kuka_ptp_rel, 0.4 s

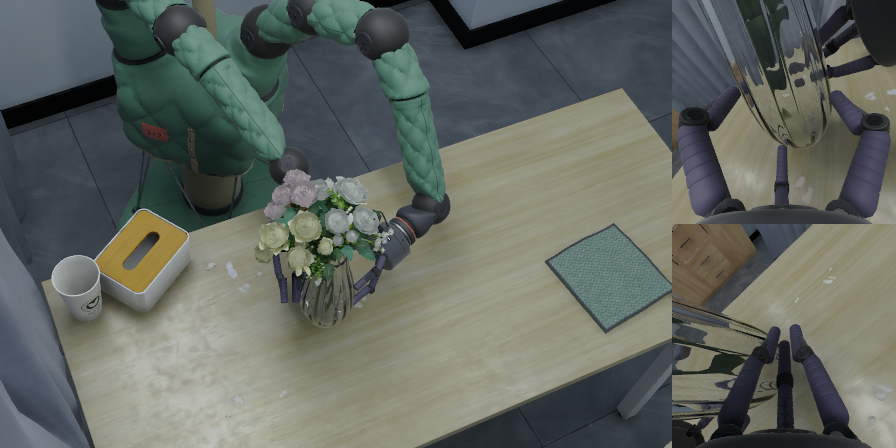R joints -57 58 40 29 101 -36 79, 570 463 118, 79 36 -49, 45 -89 7, 17. L joints 60 21 19 87 82 73 46, 510 540 115, 89 -43 -14, -40 -90 16, 102. Torso joints 36. Camera 1367 752 1681, -53 -15 -84, -35 93 6

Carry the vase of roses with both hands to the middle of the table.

R: PTP_REL {A1 -4.57, A2 8.27, A3 -8.65, A4 -0.50, A5 5.41, A6 4.88, A7 -7.23}
R: GRIP(19.1)
L: PTP_REL {A1 9.47, A2 -2.49, A3 0.81, A4 2.17, A5 3.27, A6 1.73, A7 -2.24}
